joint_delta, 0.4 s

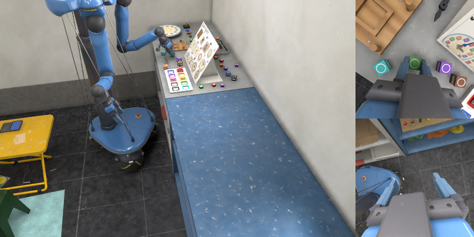R joints 73 -7 120 28 -112 -84, 259 -464 773, 40 16 -90, 38 -93 0, 94. L joints 4 -16 135 -19 -101 41, 373 310 815, 27 35 -90, 79 -62 0, 32. Torso joints 586. Base. Camera 972 -1713 1884, -21 74 -63, 97 24 -4

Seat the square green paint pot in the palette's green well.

L398564520471405518468 B500500500
